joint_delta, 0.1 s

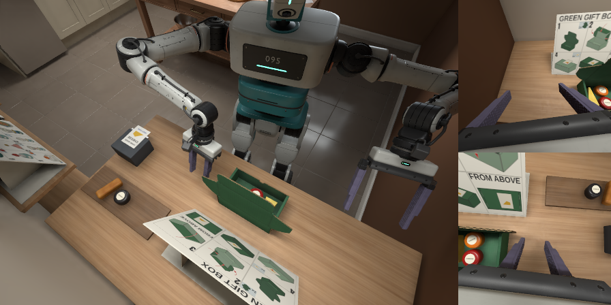R joints 102 35 -108 112 78 -78 95, 476 -148 107, 27 -9 -96, -28 -96 1, 52. L joints 47 88 -32 126 74 -71 39, 484 385 246, 65 0 -76, -1 -100 0, 128. Torso joints 390. Base. Camera 791 117 850, -49 -22 -84, -36 93 -3

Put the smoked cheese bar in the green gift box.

R501579488484504510418501 L500499500500499499501500
